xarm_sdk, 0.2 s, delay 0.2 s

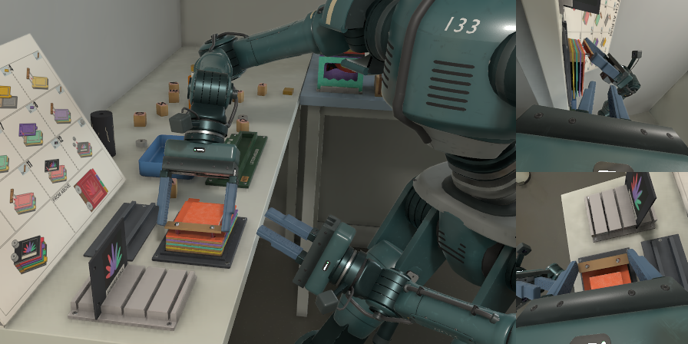R 439 -115 62, 35 45 -82, 79 -61 1, 89. L 334 -65 55, 58 -73 35, -31 20 93, 24. Base. Camera 753 637 517, -45 -79 -42, -87 48 2
right.set_servo_cartesian([439.2, -115.3, 62.3, 179.6, -34.6, 52.4])
right.set_gripper_position(687)
left.set_servo_cartesian([334.5, -64.8, 55.1, 69.4, -6.5, 40.8])
left.set_gripper_position(183)
base.move(0.0, 0.0, 0.0)

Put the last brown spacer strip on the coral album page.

right.set_servo_cartesian([438.3, -115.2, 51.9, 179.6, -34.7, 52.4])
right.set_gripper_position(673)
base.move(-0.1, 0.0, 0.0)
